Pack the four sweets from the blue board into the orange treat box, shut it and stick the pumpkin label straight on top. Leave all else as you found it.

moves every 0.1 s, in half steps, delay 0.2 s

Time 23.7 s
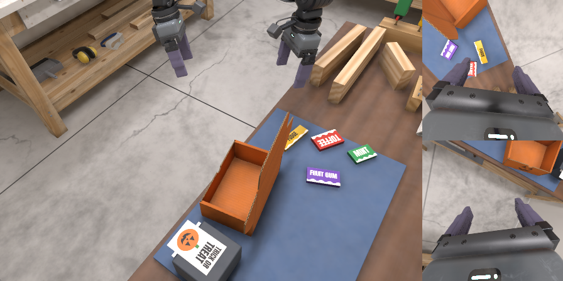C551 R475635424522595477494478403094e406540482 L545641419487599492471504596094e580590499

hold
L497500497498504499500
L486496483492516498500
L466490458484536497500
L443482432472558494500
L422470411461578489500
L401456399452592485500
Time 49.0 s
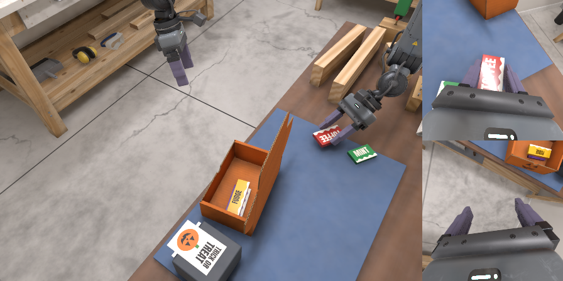C551 R475642424522595477494478403094e405547482 L576684402429565472464501593051e624565428

L436438501499480502500
L406466499499474502500
L398488497499472502500
R500500500 L394496495499472502500
L393496497500472500500
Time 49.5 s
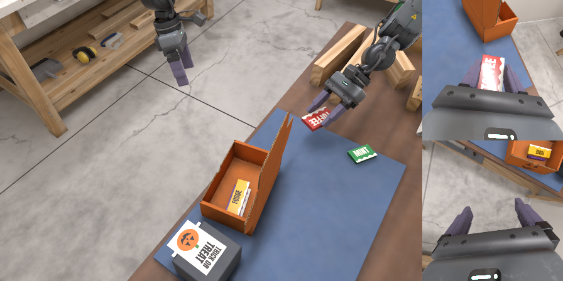C551 R475642424522595477494478403094e406547482 L558667402435564459447501585051e628552423

L398496497500474500500
L407496497500476500500
L429496496500480500500
L454498499500486500500
L478500499
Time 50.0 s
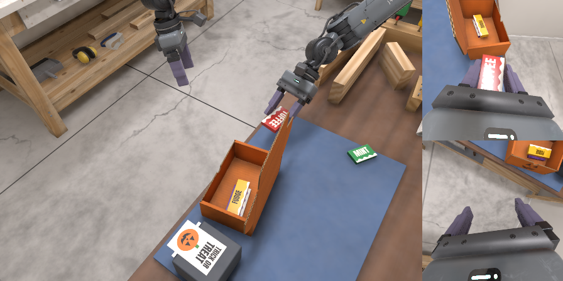C551 R475642424522595477494478403094e406547482 L534666401446564446430500571051e622565426

L493500501
L502500501500500500500
L502500501
L500500496500498500500e494500493
L488502473500492500500
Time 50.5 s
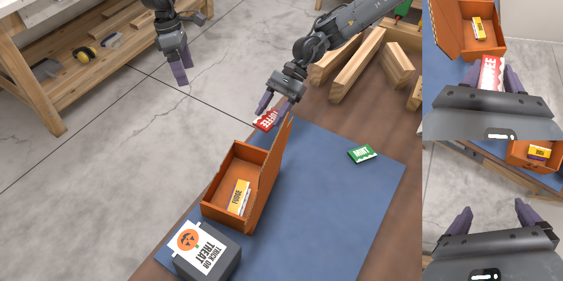C551 R475642424522595477494478403094e406547482 L530666401448564444427500568051e619570428

L477502445500486500500
L465504422500478500500
L459504406500472500500
L457504401500472500500
L459504402500472500500
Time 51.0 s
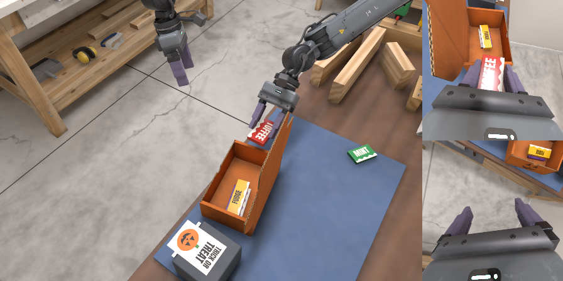C551 R475642424522595477494478403094e406547482 L524667388456564437418500557051e615573426

L461510403500474500500
L460518409500476500500
L464532420500484500500
L469546433502492501500
L478552448
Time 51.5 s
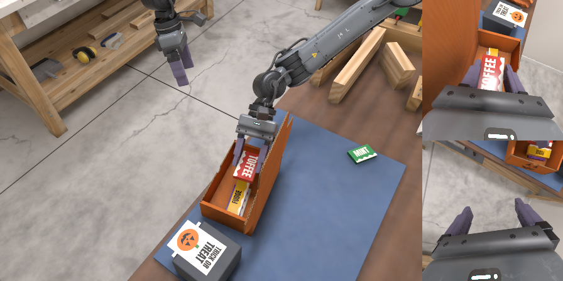C551 R475642424522595477494478403094e406547482 L512671361473564428407500536051e599584423

L482550463500500500514
L489540480
L497528492
L501514498
hold
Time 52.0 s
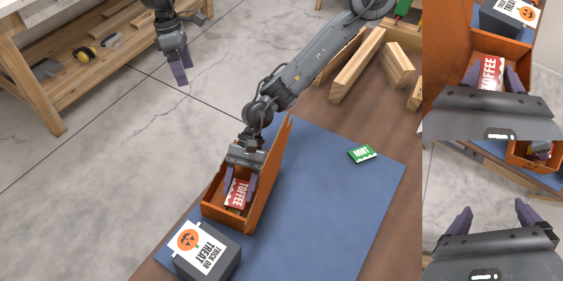C551 R475642424522595477494478403094e406547482 L507684350474564428406500534064e581591423

hold
hold
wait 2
L505476509
L510450522
L520438542500498500500
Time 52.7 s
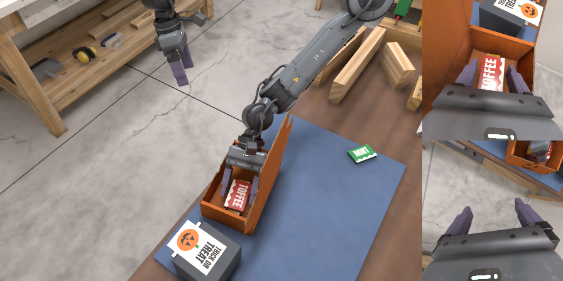C551 R475642424522595477494478403094e406547482 L507684350474564428406500534065e581591423

L525436564500496500500
L526452587500492500500
L521470598500486500500
L516484604500482500500
L519492603498480499500
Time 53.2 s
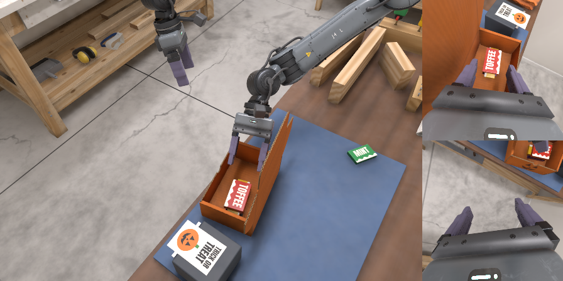C551 R475642424522595477494478403094e406547482 L513668367477564427404500529065e597586424

L536500600498478499500
L554504589500476500500
L580508561498476499500
L600514533498476499522e537502550
L611518512498478499500e556492556
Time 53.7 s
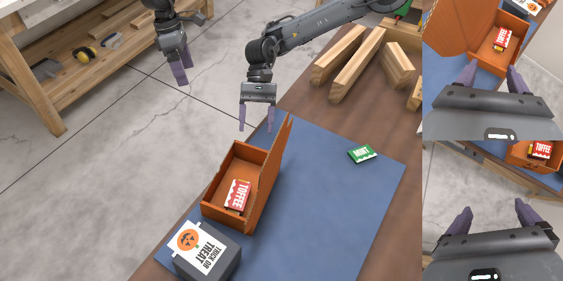C551 R475642424522595477494478403094e406547482 L523667393492565424401499510065e596591434

L614518502501480498500e557480535
L612516496500480500500e550470512
L611516494498480499500
L609518497500480500500
L611518498500480500500
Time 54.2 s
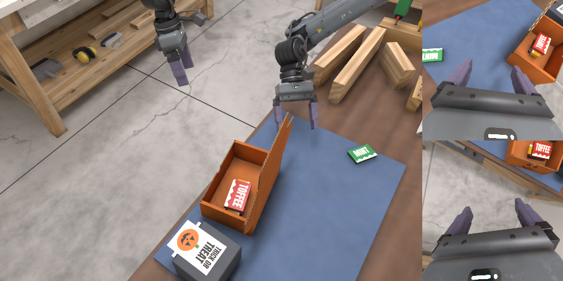C551 R475642424522595477494478403094e405547482 L554672395508564424401500490087e610587443

L611518498500482500500
L608516499500482500500
L605516497501482498500
L596514498501482498500
L573510498500486500500
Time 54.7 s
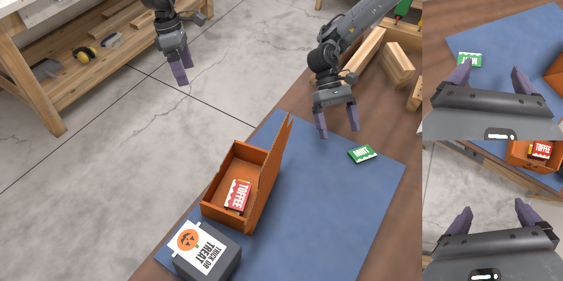C551 R475642424522595477494478403094e406547482 L585677394521564426404500472087e621578444

L548508500500492500500
L524504500500496500500
hold
hold
hold
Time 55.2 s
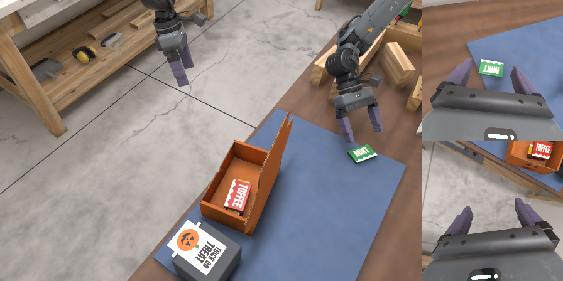C551 R475642424522595477494478403094e406547482 L600679394528564428407500463087e625573444

hold
L503522488
L507542475
L509546471
L510542474502498501480
L507534479
L505524485500500500500
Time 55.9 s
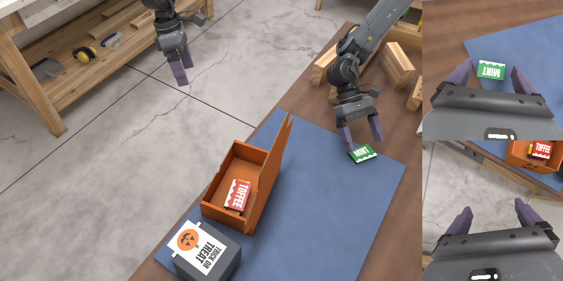C551 R475642424522595477494478403094e406547482 L601687389528564429407500463087e621578445

L503512493
hold
hold
L500500500500500500495
hold
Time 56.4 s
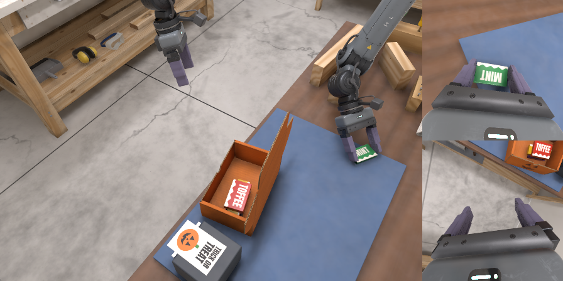C551 R475642424522595477494478403094e406547482 L602692386528564429407500463069e619580445

hold
L500478500
L499454502
L497428505
L491414511500502500500
L469418514500506500500
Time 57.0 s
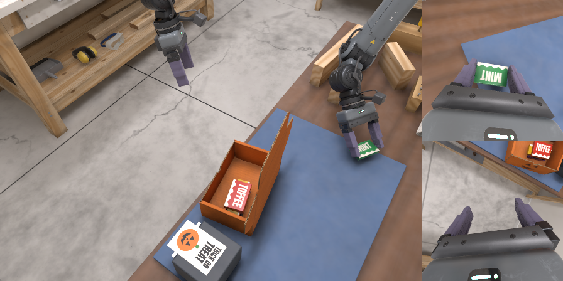C551 R475642424522595477494478403094e406547482 L602685387529564429407500463068e622576444

L443432518500510500500
L417460517498514499500
L402484517498518499500
L393496517500518500500
L394498515500518500500
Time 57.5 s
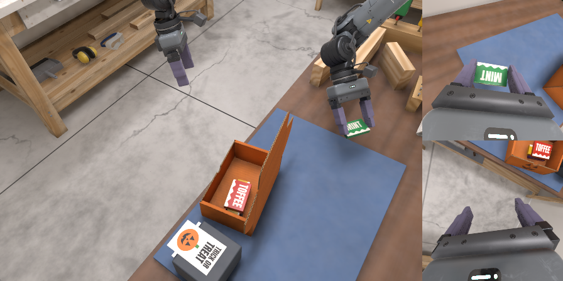C551 R475642424522595477494478403094e406547482 L587667391522565427404500472068e627568439

L394498515498520499500
L396498516499520502500
L395498518499520502500e464548541
L398498515500520500500e461548550
L404498517500518500500
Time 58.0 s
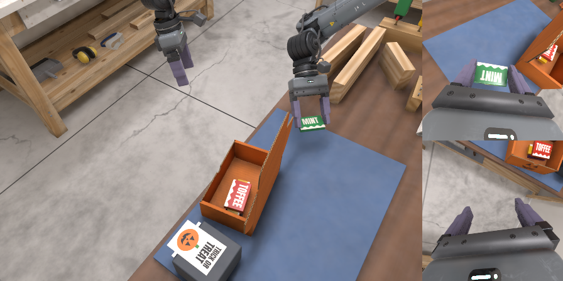C551 R475642424522595477494478403094e406547482 L555666396507564424400500492068e615585447

L411496512500516500500
L431498510500512500500
L455500508500508500500
L480500504
L496500500499502502500
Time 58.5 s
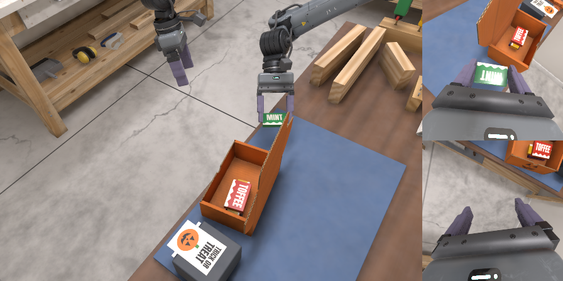C551 R475642424522595477494478403094e406547482 L535666399497564423400500504068e605593451

L500500500
hold
L497500497
L488500474500504500500
L475502449500510500500
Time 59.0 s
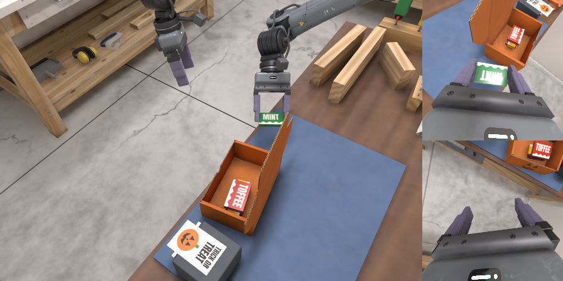C551 R475642424522595477494478403094e406547482 L533666400496564423400500505068e604593452

L462502425500516500500
L453502415502520501500
L450502407502520501500
L450504407500520500500
L450506409500520500500
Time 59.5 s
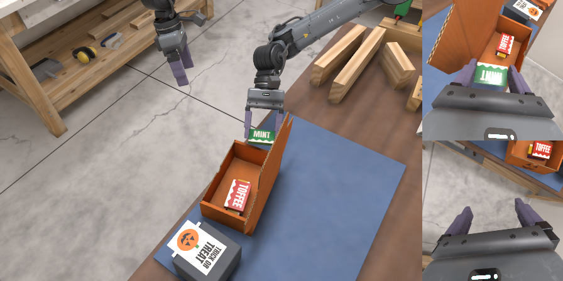C551 R475642424522595477494478403094e406547482 L523667382486564424402500518068e603591442

L452510412502518501500
L460524420502512501500
L466538431502508501500
L470544446
L479544460500502500515
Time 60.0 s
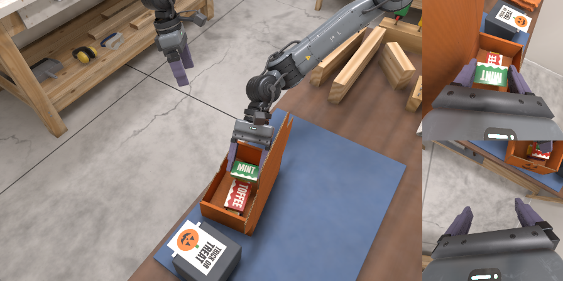C551 R475642424522595477494478403094e406547482 L510673356475564428406500533068e592591430

L489536477
L495526491
L501514498
hold
L500500500
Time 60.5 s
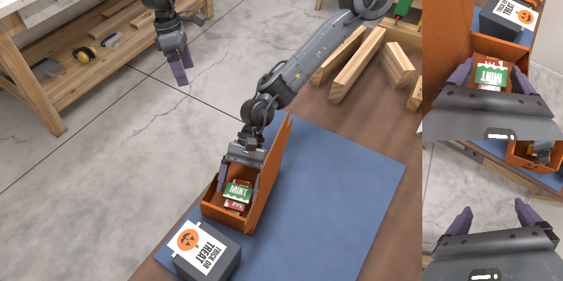C551 R475642424522595477494478403094e406547482 L507681350474564428406500534083e583594429

hold
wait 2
R475504502502502490460 L503478508
R447510504505502476460 L509454519500500500460
R422512508507504466460 L518446541500502500460
R410514509507504461460 L525444564500508500460
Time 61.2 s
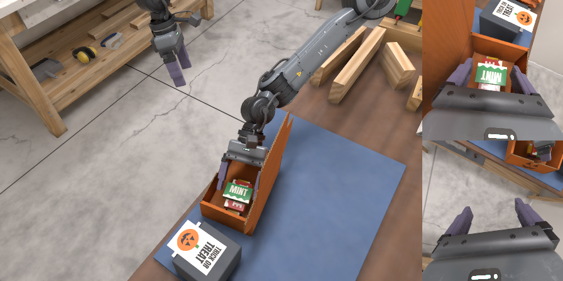C551 R470643424530593479491481402092e401548487 L508676352474564428406500534083e588593429

R405514509508504458460 L520448582501524498500
R405514509508506458467 L510454588501540498460
R409512507508506459500 L504458592500552500500
R417512508509504462500 L503462598500558500500
R437506504507502470500 L505462599500562500500
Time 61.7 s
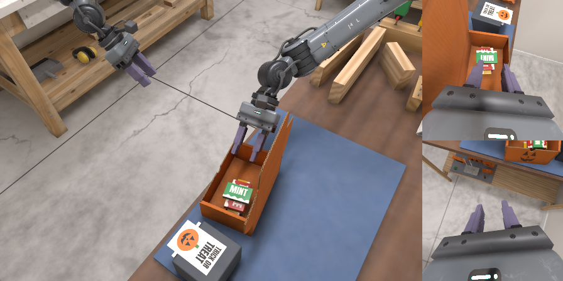C551 R444647427562576483481494402030e392551502 L512662374456565438419501558029e610579428

R459504503503502479500e508500486 L511464600502564501500
R479502502 L526470596502564501500
L539474588500562500500
L556478579501562498500
L570482572503562499500
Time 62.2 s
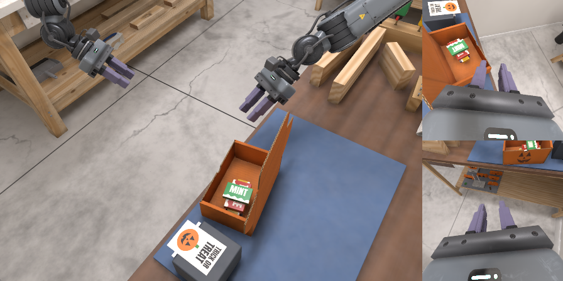C551 R433648428574565484479500402030e394552500 L516653398431565469459501591029e622561422

L576486564502560501500
R500500500 L574490554502554501500
L561494539503542499500
L541496525500528500500
L520498514500514500500
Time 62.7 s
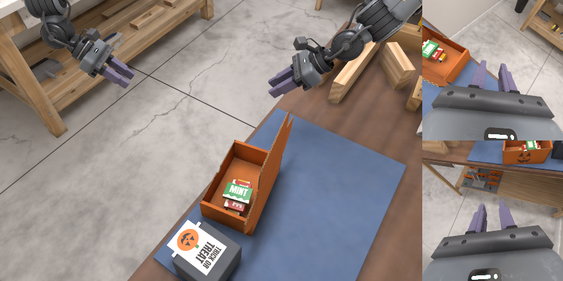C551 R433648428574566484479500402030e394552500 L536649416426566511515500599029e628538416

hold
hold
hold
hold
B502498504
B506495511
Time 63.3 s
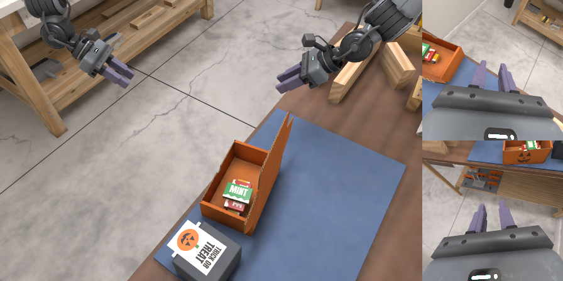C551 R433648428574566484479500402030e394552500 L539648418426566516521500598029e628536416

B510492518
B514488526
B518485533
B522482540
B526479546
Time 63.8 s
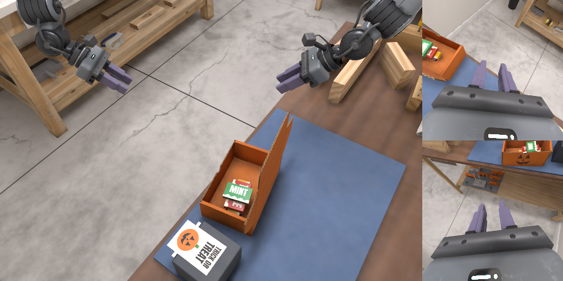C551 R433648421575566489486500401030e389552492 L539648418426566511514500599029e628536421

B529477552
B532475558
B535473563
B538471567
B541469571
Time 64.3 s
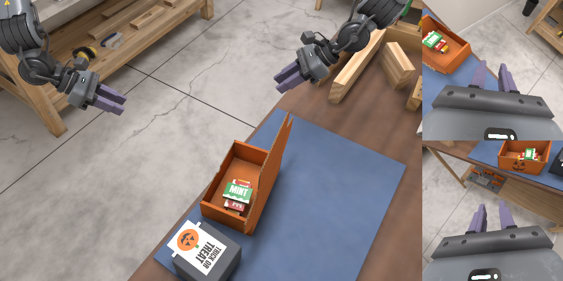C551 R433648399575566504506500400030e377552462 L537648417425566496494500600029e625536437

B542467575
B543467577
B545466579
B546466580
B546466581
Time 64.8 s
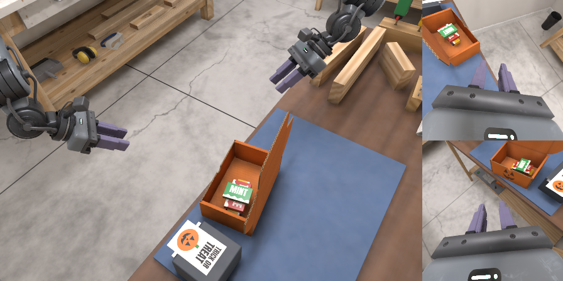C551 R442648366570566528537500407030e370552404 L536648416430566472463500593029e611536464

B546466581
B545466580
B544466578
B543467576
B542469573
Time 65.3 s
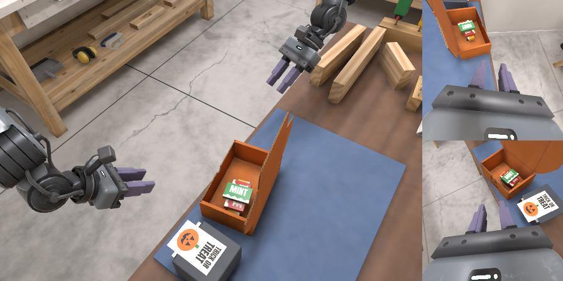C551 R459648341560566546561500421030e378552362 L535648415440566454439500579029e596536480

B539470569
B537472565
B534474561
B531476556
B527478550
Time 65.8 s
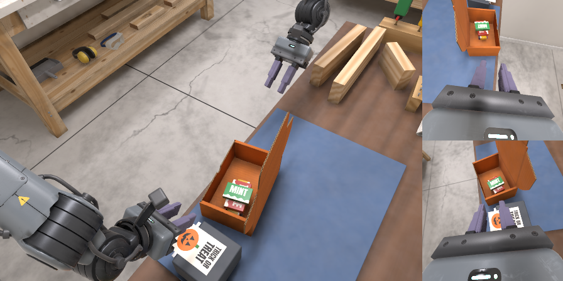C551 R484648320544566561582500442030e402552312 L535648413457566438418500558029e571536494

B524481543
B520484536
B516487529
B512490522
B508493515
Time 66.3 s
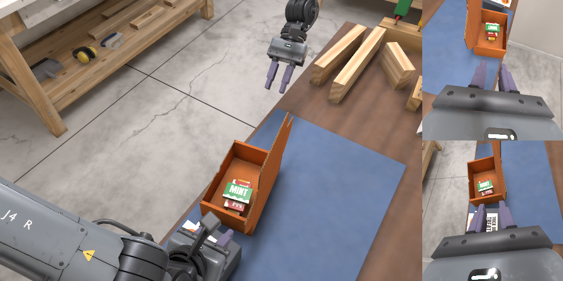C551 R499648312533566568590500456030e420552292 L535648412467566432410500544029e558536498

B504496508
hold
hold
hold
hold
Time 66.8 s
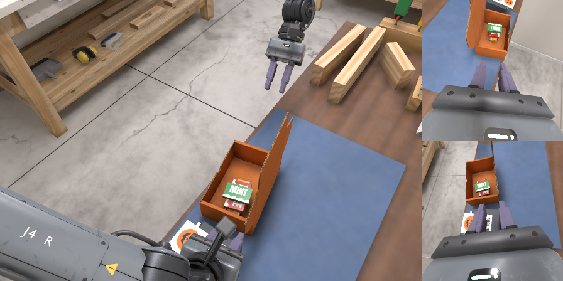C551 R502648311531566569591500459030e423552288 L535648412469566431409500541029e556536499

R515500505500502500500 L515500476
R528500511 L530500450500502500500
R530500512500502500500 L543500430
R523500508 L546500424500502500500
R511500505500502500500 L536500440500502500500
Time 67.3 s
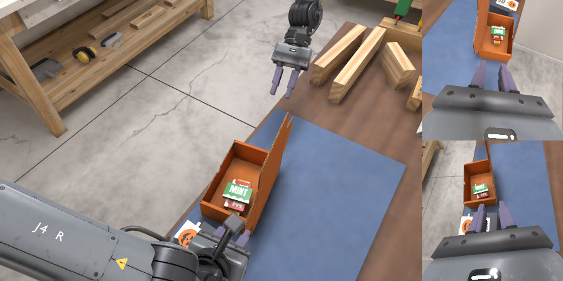C551 R506648313532566568591500458030e426553289 L539648405468566432409500542029e556539498

L525498459500502500500
L512500479
hold
hold
L501500503
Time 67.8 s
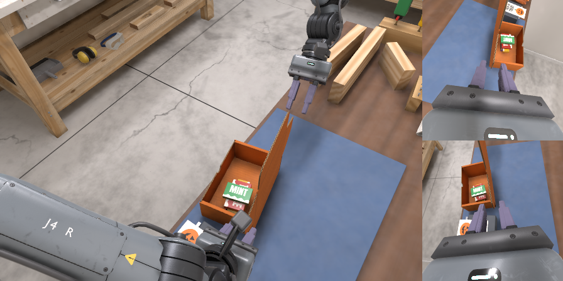C551 R508648314533566568590500457030e427553290 L546648392467565432410500543029e556549493

hold
hold
R507514514 L493514486
R513528528 L487528472
R517534534 L482534467
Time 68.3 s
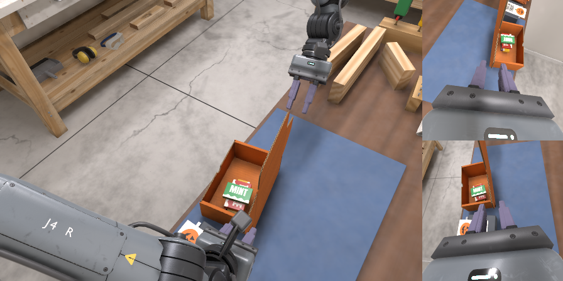C551 R509649315533566568590500457030e428554291 L546650391467566432410500543029e556550492

R516534532500500500477 L484532468500500500477
R513526528 L487524472
R509518519 L490518482
L495510491
R501502503
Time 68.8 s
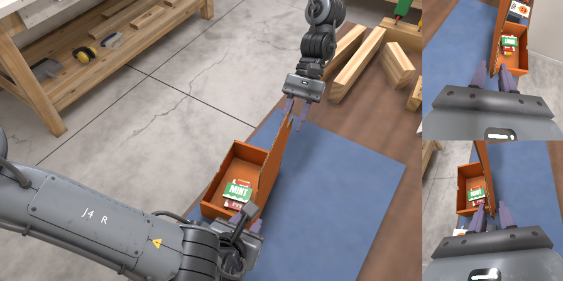C551 R513657323533566568590500457029e433560296 L542657384467565432410500543018e554561487

hold
R500500500500500500497
L500500500500500500497
hold
hold
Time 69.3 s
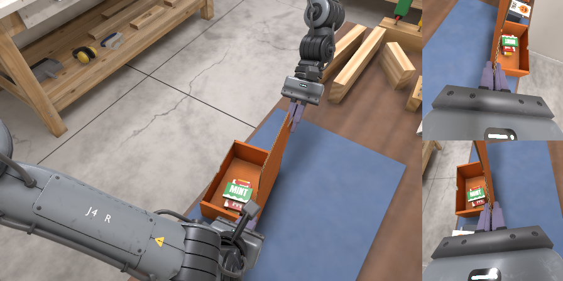C551 R513658323533566568590500457006e433560296 L542658383467565432410500543006e554561487

R496500505500518500500 L496500500500482500500
R492502507500536500500 L490500502500464500500
R483502514502550501500 L479502503500450500500
R484502515500560500500 L478500501498440499500
R485502519500566500500 L475500497498434499500
R488502521503566499500 L476500495500432500500
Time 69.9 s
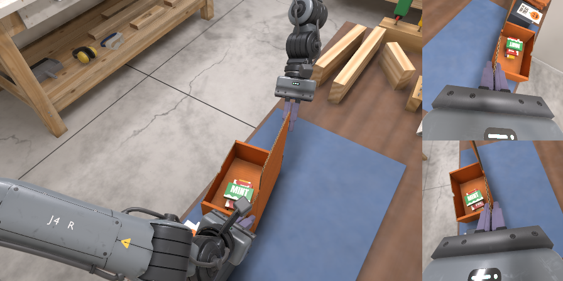C551 R511658324551566555574500432006e411566292 L540658384489566425401500515006e548561493

R492500523503566499500 L477500492500432500500
R494500522500566500500 L479500488500434500500
R498500523501566498500 L480500486500434500500
R500500524501566498500 L482500487498434499500
R502500525501566498500 L482500487498434499500
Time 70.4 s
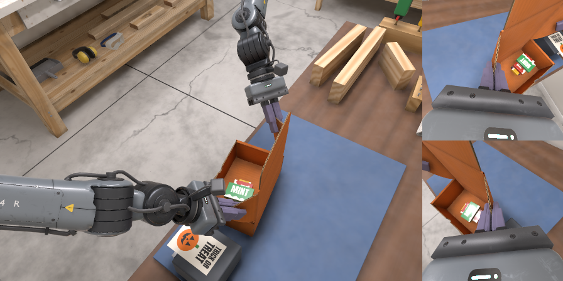C551 R508657328573566519525500403006e394574297 L534657383531566431409500459006e533575495

R504502524499566497500 L483502485498434499500
R500504524497562488500e517576598 L480506486493438492500
R493510525493554477500e520574610 L476510491487446481500e365550405
R480520524489536466500 L471516500484464468500e379524433
R475522515482516459500 L472520507481484460500e401506461
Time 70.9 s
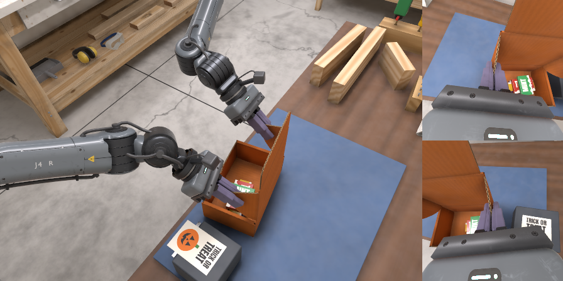C551 R508658335573561468460501408006e394595322 L529658379570560462454499411006e491601474

R475526511476502456500 L477524511481498456500e423498471
R478528510475494460500 L479524512482506457500e439498465
R483524508479492468500 L482520510487508466500e452498465
R489518506486494478514 L489516506491508476500e466498469
R494510504492496490500 L494508504497504488500
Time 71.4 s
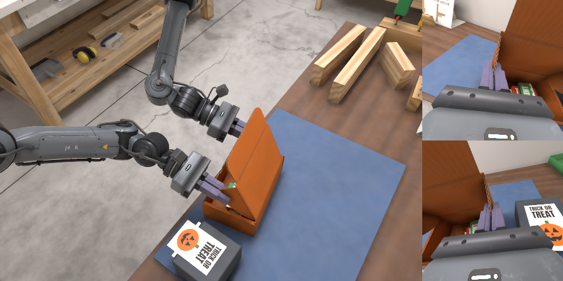C551 R502663338585526454452502412006e395602335 L523663382589526462462498408006e473602465

L497502501
L498500499500500500500
hold
hold
R475496511
